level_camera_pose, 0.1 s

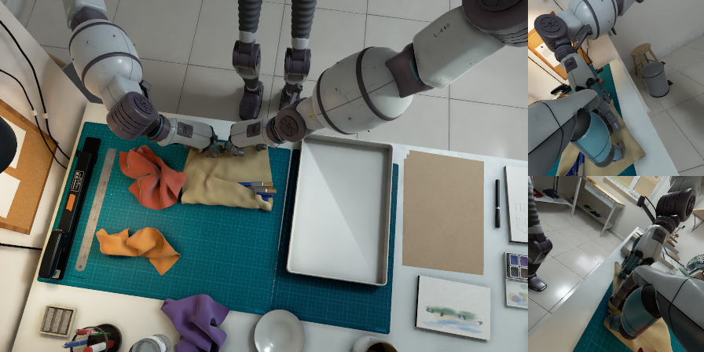R -170 1015 390, 0 100 0, 100 0 -8, 14, tips 22 44 151, 30 77 153, 6 80 153. L -31 1013 392, 0 100 0, 100 0 0, 27, tips 22 -34 153, 30 -82 154, 6 -82 154. Base. Camera 1038, 1 96 29, 100 -1 0
R457754348500600500600500492014t500500500i500500500m500500500 L492753348500600500600500500027t500500500i500500500m500500500 B500500500

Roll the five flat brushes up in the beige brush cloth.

R458754348501600500600499492009t500503499i500496499m500498500 L492753348499600500600501500021t499497500i500504500m500505500
